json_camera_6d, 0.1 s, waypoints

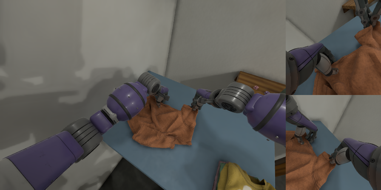R 237 56 583, -14 66 74, 9 -74 67, 0, tips 14 42 125, 22 50 126, 4 49 126, -12 47 122. L 97 43 673, 1 73 69, -57 57 -59, 23, tips 15 -27 124, 21 -64 125, 4 -66 125, -13 -58 121. Base. Head 8 48. Camera 544, 0 -67 -74
{"right": {"position": [0.237, 0.056, 0.583], "rotation": [-0.987, -0.156, -0.046, 0.085, -0.739, 0.668], "gripper": 0.000, "thumb": [0.014, 0.042, 0.125], "index": [0.022, 0.050, 0.126], "middle": [0.004, 0.049, 0.126], "ring": [-0.012, 0.047, 0.122]}, "left": {"position": [0.097, 0.043, 0.673], "rotation": [0.822, 0.385, -0.419, -0.569, 0.570, -0.592], "gripper": 0.023, "thumb": [0.015, -0.027, 0.124], "index": [0.021, -0.064, 0.125], "middle": [0.004, -0.066, 0.125], "ring": [-0.013, -0.058, 0.121]}, "base": [0.000, 0.000, 0.000], "head": [0.139, 0.836]}

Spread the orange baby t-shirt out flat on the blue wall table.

{"right": {"position": [0.237, 0.056, 0.583], "rotation": [-0.987, -0.156, -0.046, 0.085, -0.740, 0.668], "gripper": 0.000, "thumb": [0.022, 0.088, 0.098], "index": [0.017, 0.023, 0.111], "middle": [0.005, 0.033, 0.117], "ring": [-0.012, 0.047, 0.122]}, "left": {"position": [0.094, 0.046, 0.671], "rotation": [0.823, 0.385, -0.418, -0.569, 0.559, -0.603], "gripper": 0.013, "thumb": [0.015, -0.032, 0.124], "index": [0.021, -0.058, 0.125], "middle": [0.004, -0.059, 0.125], "ring": [-0.013, -0.050, 0.122]}, "base": [0.000, 0.000, 0.000], "head": [0.142, 0.835]}
